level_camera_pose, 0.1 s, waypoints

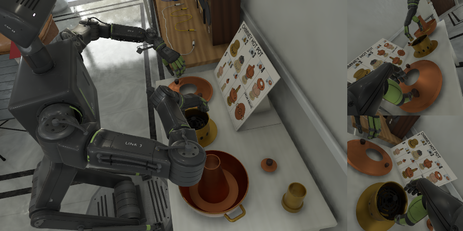R -39 773 703, 13 99 -3, 69 -6 72, 73, tips 15 3 124, 21 91 125, 3 91 125, -13 91 122, -27 91 108. L -116 818 1032, 21 95 -24, -64 32 70, 35, tips 15 -22 125, 21 -72 126, 4 -72 125, -12 -73 122, -28 -75 109. Base. Camera 1623, -11 73 67, 99 15 0
R490693426513599497569494572073t500500500i500500500m500500500r500500500l500500500 L471705508521595476436532570035t500500500i500500500m500500500r500500500l500500500 B500500500

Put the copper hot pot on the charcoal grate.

R493683410514599496569493572073m500500499l500502499 L471705508522595477436531570036m500501499
